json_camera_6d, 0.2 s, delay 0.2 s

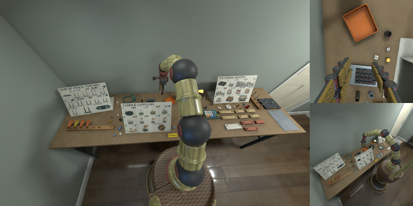R 69 -121 1030, -1 59 80, 15 80 -59, 45. Base. Camera 937, 0 -61 -79
{"arm": {"position": [0.069, -0.121, 1.030], "rotation": [0.989, -0.111, 0.097, 0.147, 0.797, -0.586], "gripper": 0.045}, "base": [0.000, 0.000, 0.000]}

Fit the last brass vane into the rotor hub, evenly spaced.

{"arm": {"position": [-0.051, -0.101, 1.030], "rotation": [0.827, -0.440, 0.351, 0.562, 0.663, -0.494], "gripper": 0.045}, "base": [0.000, 0.000, 0.000]}
